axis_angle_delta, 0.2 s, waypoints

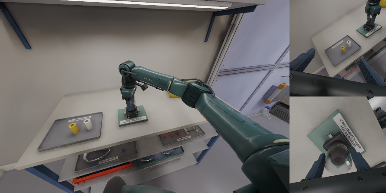R 548 -52 94, 0 0 -100, -92 39 0, 61. L 321 324 319, 76 -28 -59, -58 -70 -42, 110. Camera 115 -22 451, 79 -20 -58, -25 -97 0

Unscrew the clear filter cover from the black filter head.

right position: 0.0 0.0 -0.1; rotation: -0.03 -0.38 -0.92 0.1; gripper: 4.4
